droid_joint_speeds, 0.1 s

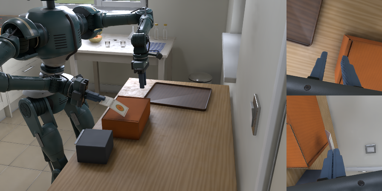R joints 71 69 -110 139 -29 -54 13, 440 -172 1007, 91 33 -26, 24 8 97, 0. L joints 96 27 -102 96 90 -80 86, 479 87 988, 8 1 -100, 30 -95 1, 30. Torso joints 440. Base. Camera 1161 -1043 1536, -47 78 -42, 86 51 -1

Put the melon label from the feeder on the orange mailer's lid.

[-0.12, -0.87, 0.18, -0.15, 0.32, -0.75, -0.23, 1.00, 0.00, 0.00, 0.00, 0.00, 0.00, 0.00, 0.00, 0.73, 0.000, 0.000, 0.000, 0.00]
